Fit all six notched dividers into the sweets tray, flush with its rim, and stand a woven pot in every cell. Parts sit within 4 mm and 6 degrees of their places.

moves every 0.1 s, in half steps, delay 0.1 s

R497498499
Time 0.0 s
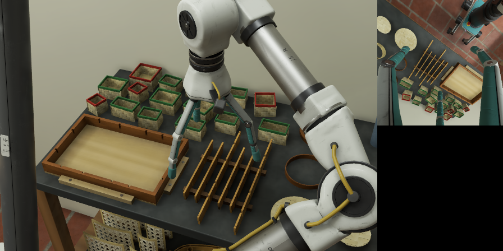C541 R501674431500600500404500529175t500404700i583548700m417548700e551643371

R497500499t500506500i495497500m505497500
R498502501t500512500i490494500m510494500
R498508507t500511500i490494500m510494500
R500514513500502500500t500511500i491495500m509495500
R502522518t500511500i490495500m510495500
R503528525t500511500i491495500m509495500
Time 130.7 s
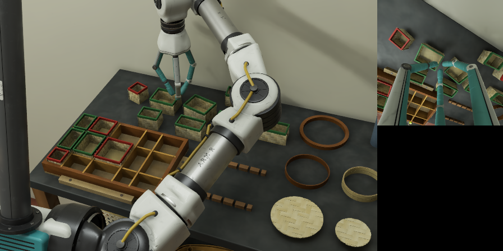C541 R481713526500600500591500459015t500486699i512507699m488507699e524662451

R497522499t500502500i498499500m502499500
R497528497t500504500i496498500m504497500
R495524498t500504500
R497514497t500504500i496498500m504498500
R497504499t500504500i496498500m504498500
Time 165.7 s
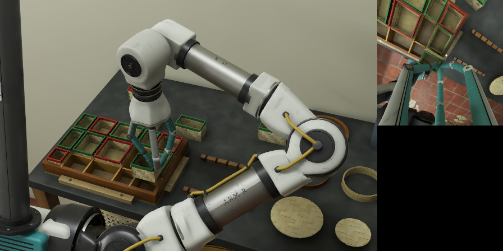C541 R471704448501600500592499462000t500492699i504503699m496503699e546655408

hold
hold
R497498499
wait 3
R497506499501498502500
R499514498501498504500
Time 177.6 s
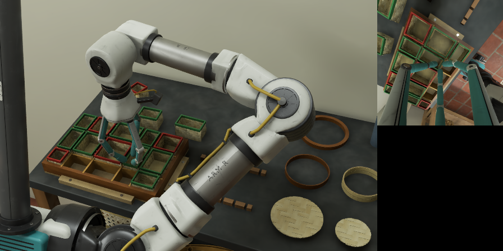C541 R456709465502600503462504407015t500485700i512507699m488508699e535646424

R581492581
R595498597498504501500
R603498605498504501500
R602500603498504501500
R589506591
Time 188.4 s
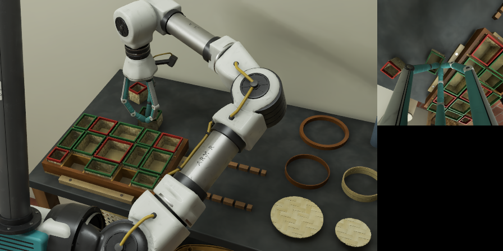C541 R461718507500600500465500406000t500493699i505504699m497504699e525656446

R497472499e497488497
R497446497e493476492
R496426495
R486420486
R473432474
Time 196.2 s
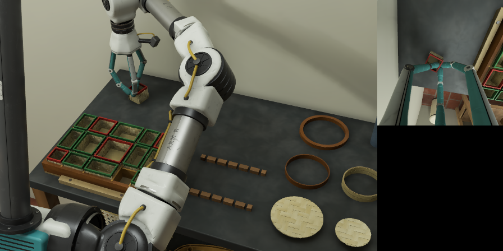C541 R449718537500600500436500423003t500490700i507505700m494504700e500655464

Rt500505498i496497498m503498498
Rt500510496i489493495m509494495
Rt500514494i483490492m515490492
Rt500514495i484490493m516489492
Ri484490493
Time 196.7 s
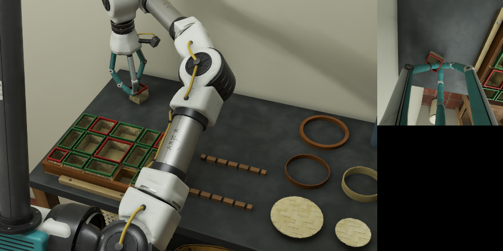C541 R449718537500600500436500423000t500493699i504504698m496504699e500655464

hold
hold
R497484497
R497466497
R497436497
R497418491
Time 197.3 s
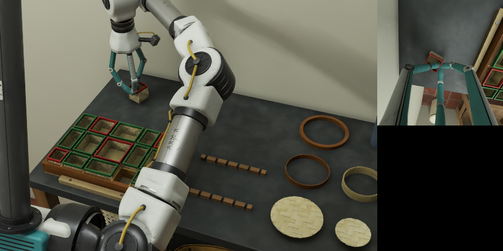C541 R449713537500600500436500423000t500493699i504504699m496504699e499653463

R498420471500498500500
R499436445500494500500e517464470
R500462408500490500500
R500480379500488500500
R499494353500486500500
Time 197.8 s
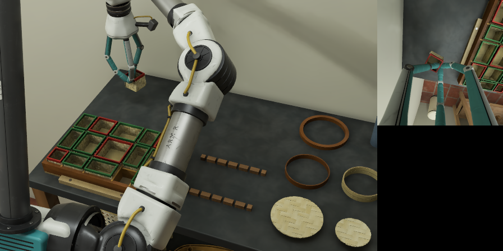C541 R449701526500600501439500421000t500493699i504504699m496504699e505645455

R500498342498484501500
R498498337498484501500
R497498335497484499500e570494430
R499498334497484499500e564496430
R499498334497482499500e559498429
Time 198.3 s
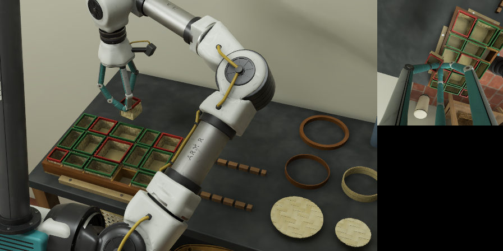C541 R449701492500600501448501414000t500493699i504504699m496504699e522643439

R498498337498482501500e555502431
R497500341496484501500e550502433
R498502360496486501500
R498508386497488499500
R497516422497492499500
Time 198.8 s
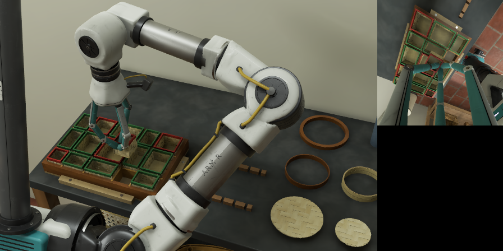C541 R449702459500600501459501409000t500493699i504504699m496504699e531642425

R496520455
R497514480
hold
hold
hold
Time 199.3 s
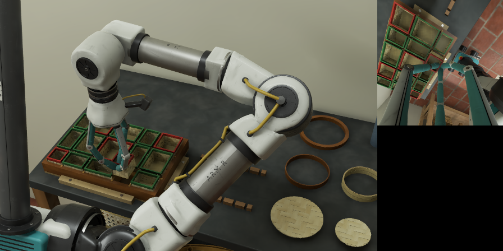C541 R449705451500600500461500408000t500493699i504504699m496504699e533643423

R497508497500498500500
R496520495502496499500
R496526495
R497526497
R497528499502500499500
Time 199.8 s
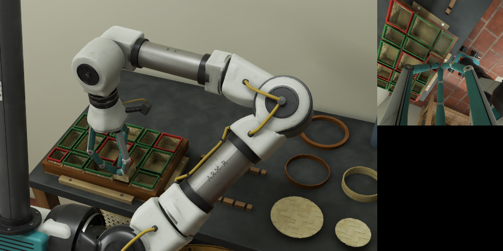C541 R449709451500600501463501407000t500493699i504504699m496504699e533644424

R497530499
R497532499
R497528499
R497522499
R497512499
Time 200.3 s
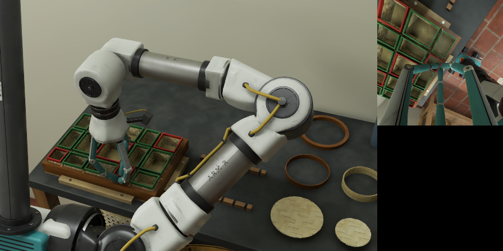C541 R449716451501600502463502407000t500493699i504504699m496504699e534647426

hold
R497500499
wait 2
R497500499t500507498i492495497m508495497
Rt500499500i499500500m500500501
Ri501500500m499500500
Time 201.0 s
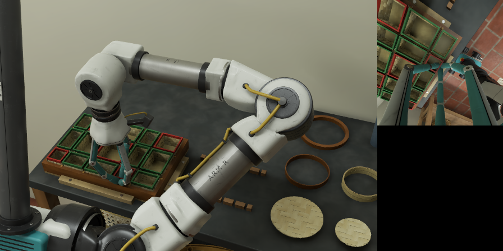C541 R449716451501600502463502407000t500492699i504504699m496504699e534647426

R497498499t500499500i501501500m498501500
R497488499t500499500i502501500m498501500
R497474499t500498500i502502500m497502500e503492486
R497450499t500497500i503502500m497502500
R497432497t500498500m497501500
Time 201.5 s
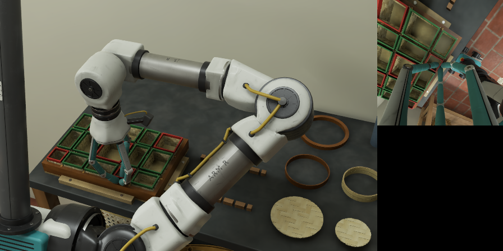C541 R449714451501600502463502407007t500489699i507506699m493506699e534645425

R497416499t500493500i508503500m493503500
R497406499t500488500i512505500m488506500
R497404499t500484500i515508500m485508500
R497410497t500483500i515509500m485509500e488476485
R497426499500500500500t500488500i512507500m488507500e492480484
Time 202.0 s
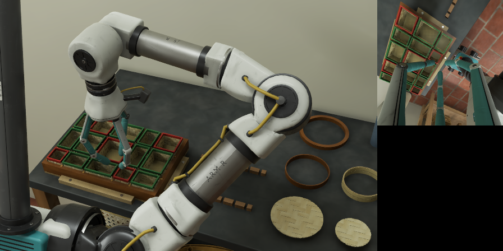C541 R449696451500600502463502407041t500471699i523513699m477513699e531639422

R497442499
R497466499t500498500
R497484499
hold
hold
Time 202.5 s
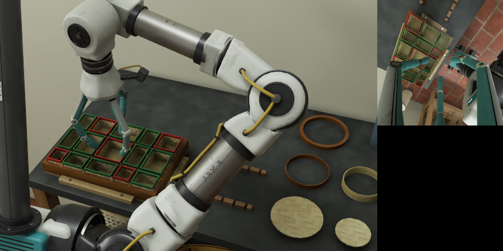C541 R449687451500600502463502407062t500462699i532519699m468519699e529637420

hold
hold
hold
hold
hold
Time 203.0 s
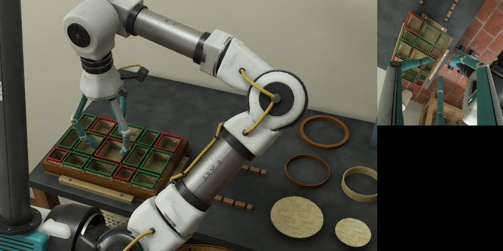C541 R449687451500600502463502407062t500462699i532519699m468519699e529637420

hold
hold
hold
hold
hold
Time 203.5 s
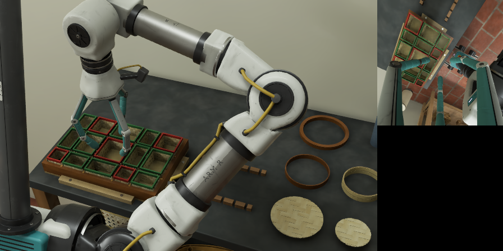C541 R449687451500600502463502407062t500462699i532519699m468519699e529637420

done
